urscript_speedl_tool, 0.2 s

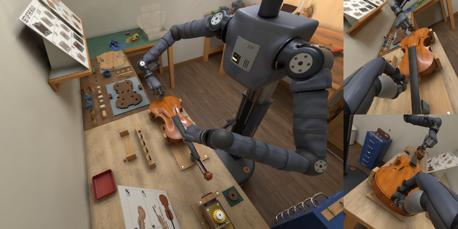R -112 687 818, 20 97 -13, 51 -21 -83, 1, tips 16 39 125, 24 56 125, 7 54 126, -10 42 58, -21 41 53. L 64 629 424, -9 98 19, 69 20 -70, 0, tips 15 -42 124, 24 -50 125, 6 -50 125, -10 -41 60, -22 -40 55. Base. Camera 1610, -4 73 68, 100 6 0

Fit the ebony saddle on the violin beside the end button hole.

speedl(in_tool([0.000, -0.002, 0.005, 0.00, 0.00, 0.00]), a=5) # right
rq_move(255) # right
set_thumb([0.000, 0.000, 0.000]) # right
set_index([0.000, 0.000, 0.000]) # right
set_middle([0.000, 0.000, 0.000]) # right
set_ring([0.000, 0.000, 0.000]) # right
set_little([0.000, 0.000, 0.000]) # right
speedl(in_tool([0.000, 0.000, 0.000, 0.00, 0.00, 0.00]), a=5) # left
rq_move(255) # left
set_thumb([0.000, 0.000, 0.000]) # left
set_index([0.000, 0.000, 0.000]) # left
set_middle([0.000, 0.000, 0.000]) # left
set_ring([0.000, 0.000, 0.000]) # left
set_little([0.000, 0.000, 0.000]) # left
set_base([0.000, 0.000, 0.00])
